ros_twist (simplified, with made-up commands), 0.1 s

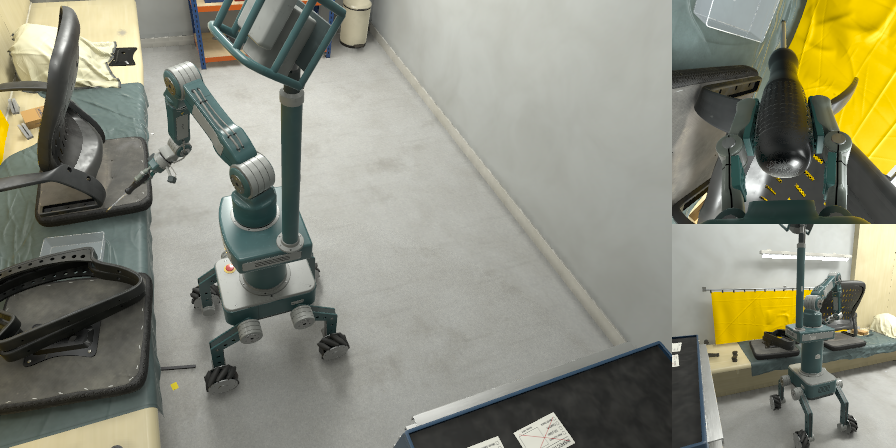R 385 -365 342, 83 18 -53, 42 42 80, 31. Base. Camera 192 1013 1569, -28 -59 -75, -94 33 9

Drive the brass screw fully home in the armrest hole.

twist: {linear: {x: 0.019, y: -0.238, z: 0.001}, angular: {x: -1.31, y: 0.03, z: 0.86}}
gripper: {position: 0.000}
cmd_vel: {linear: {x: 0.000, y: 0.000}, angular: {z: 0.00}}
